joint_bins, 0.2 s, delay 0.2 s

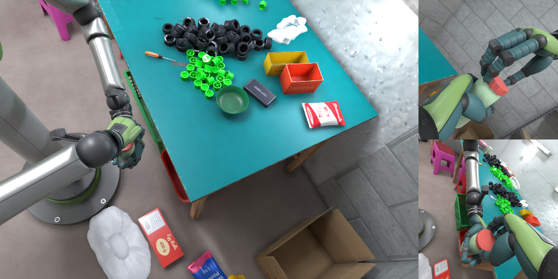R joints 79 18 -93 86 105 -55 -45, 475 82 184, 0 0 -100, -26 97 0, 45, tips 13 17 124, 20 78 125, 5 77 126, -12 71 122, -28 73 109. L joints 5 33 -41 98 7 10 107, 486 39 124, 19 -98 -6, -98 -19 -4, 2, tips 17 -33 122, 20 -56 123, 5 -44 122, -12 -50 120, -28 -66 109. Camera 782 -126 953, -12 41 -91, 86 49 10

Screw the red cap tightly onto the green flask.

141 129 110 148 70 142 231 80 130 128 128 128 128 128 128 128 128 128 128 128 128 128 128 122 121 135 130 126 123 123 0 128 128 128 128 128 128 128 128 128 128 128 128 128 128 128
